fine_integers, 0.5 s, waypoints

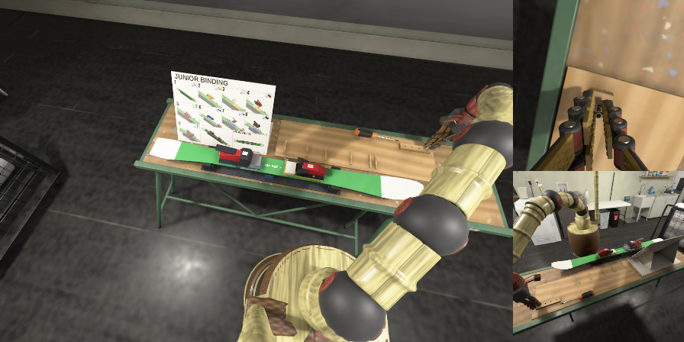R 690 -488 59, 0 1 -100, -97 -25 0, 8. Base. Camera 44 193 869, 45 7 -89, 14 -99 0
68952,-48777,5864,-24766,19141,142,775,0,0,0

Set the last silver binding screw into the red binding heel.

67834,-44630,11839,-27125,15585,-3567,0,-16,21,1
